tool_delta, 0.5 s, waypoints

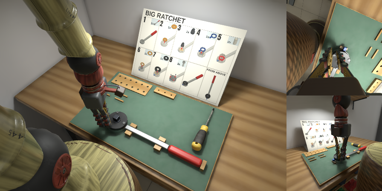R -170 588 404, 0 100 -1, 14 1 99, 14. Camera 654, -4 75 66, 100 6 0

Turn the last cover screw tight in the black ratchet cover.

R496495501499499372500
